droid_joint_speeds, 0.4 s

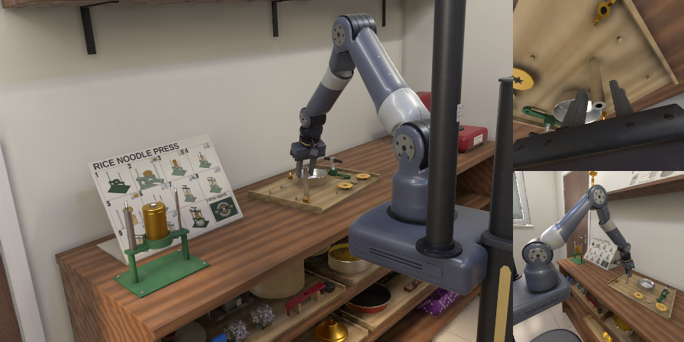R joints 18 51 83 -4 26 9, 594 -179 95, 32 -14 -94, 39 92 0, 36. Torso joints 573. Base. Camera -468 1009 597, 71 -64 -29, -68 -73 -7

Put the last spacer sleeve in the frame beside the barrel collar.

[0.01, 0.01, -0.02, 0.05, 0.02, -0.05, 0.92, 0.000, 0.000, 0.000, 0.000]
